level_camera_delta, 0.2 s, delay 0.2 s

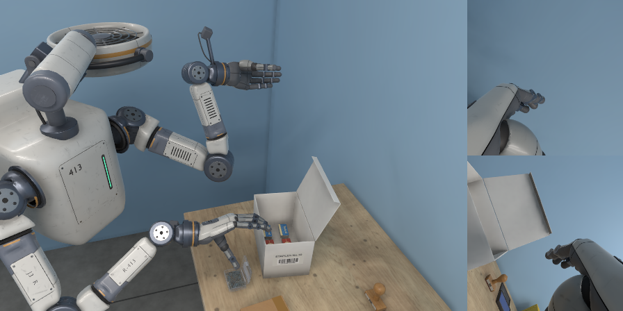R 38 680 599, 76 61 -23, 62 -57 54, 96, tips 15 -12 123, 21 106 124, 4 106 125, -13 107 122, -28 104 102. L 111 346 929, 98 -8 -20, -21 -40 -89, 96, tips 15 12 123, 21 -106 124, 4 -106 125, -13 -107 122, -28 -104 102. Camera 891, 0 56 83, 100 0 0

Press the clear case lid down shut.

R463569551524502540500t500500500 L500500500
